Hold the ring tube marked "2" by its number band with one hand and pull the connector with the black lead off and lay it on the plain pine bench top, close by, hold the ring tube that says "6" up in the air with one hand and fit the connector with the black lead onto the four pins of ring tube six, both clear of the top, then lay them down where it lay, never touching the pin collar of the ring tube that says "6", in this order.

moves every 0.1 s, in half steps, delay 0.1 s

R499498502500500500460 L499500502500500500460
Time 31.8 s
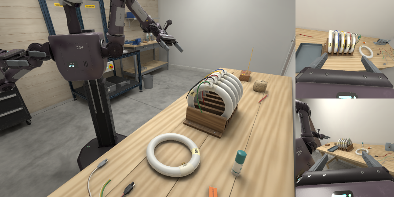C526 R378531414600507500499510401110e274573464 L538540477546550427423482439110e465462487

R501500503502500501460 L501502498500500500460
R504500502506502501460 L502506490501498498460e494498495
R510502498514504502500 L505516478503496499500e490500483
R516502494520504504460 L506524466505494498460e493504466
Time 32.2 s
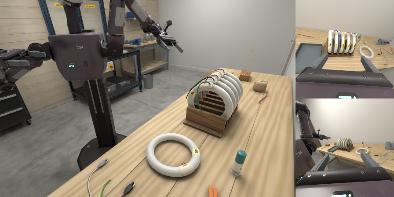C526 R379531414600507500499513401102e274573464 L538541476547550427423483438106e465462487

R521504492525506507460 L510530452505494498460
R524504491532508508463 L513536442508492497463
R526504492534508506500 L514542438508490497500
R526504492534508506500 L513544436508490497500
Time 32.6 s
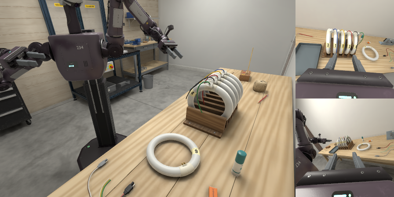C526 R384532412599513497493535407042e274570459 L541549464552553433427488433041e464463477

R525504494534508508500 L511546435509490495500
R525504494534508508500 L512544433509490495500
R526504492534508506500 L513544436508490497500
R526504492534508506500 L517542437508490497500e467536431
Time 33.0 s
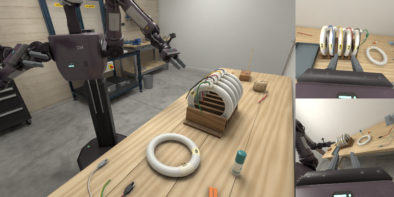C526 R390533410598520495484557420036e276567451 L544559449558556441432494427040e461469461

R525506494534508508500 L519540443508492497500e470536441
R527504494534508508500 L517536451505494498500
R524502495532508508500 L518530460503494499500
R521504496528506506500 L517524471503496499500
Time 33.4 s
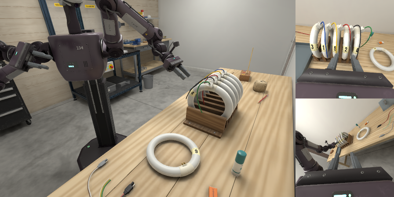C526 R396534407596527496476575438036e281566442 L548568436562557447436499423040e456476448

R514504498523504503500 L514516482
R509500500514504502500 L510510491
R504498502 L507504499
R499498502502500501500
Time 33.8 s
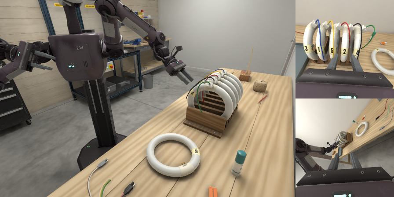C526 R399535406595530497473583451036e285564437 L551572432563558448437500423040e457481444

L499498502
R499500502
hold
hold
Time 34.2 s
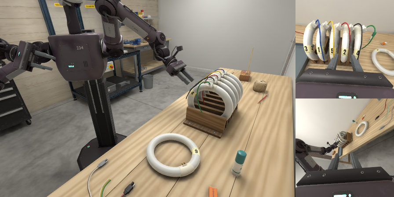C526 R399535406595530497472583451036e285564436 L551572432563558448437500423040e457481443

R498498504
R498496505 L498496505
hold
hold
hold
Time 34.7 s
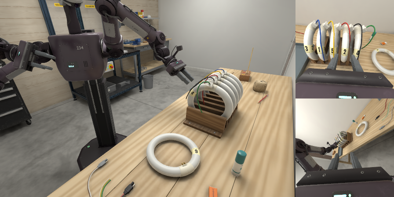C526 R399535407595530497472583451036e285564436 L551572432563558448437500423040e457481444

L501500503
L504504500
L511508494
L519514487498500499500
L526520481
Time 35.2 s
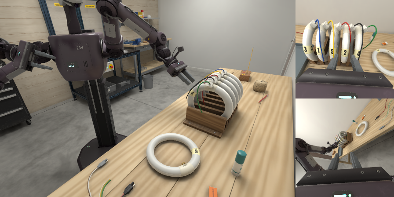C526 R399535407595530497472583451036e285564436 L553573431563557448437500423040e458482443

L526522481
L523520482
L519516487
L516514489
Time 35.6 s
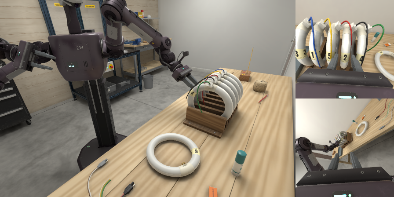C526 R399535406595530497472583451036e285564436 L559578426563557448437499423040e463486441

L511508494
L506504496
L501502498
hold
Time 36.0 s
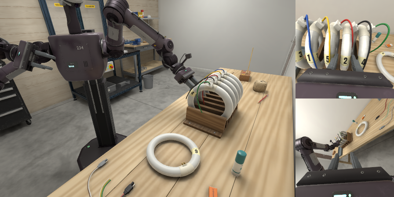C526 R399535407595530497472583451036e285564436 L561580424563557448437499423040e466488439

hold
L498498504500498500460
hold
L499498502500500500500
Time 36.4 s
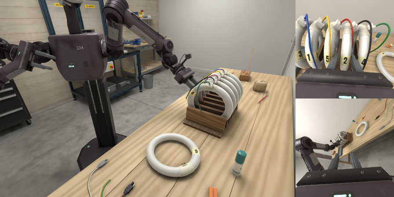C526 R399535407595530497472583451036e285564436 L561580424564557448437500422040e465488439

hold
hold
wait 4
R502500501504502502500 L497494503
R506502501508504501500 L495488506
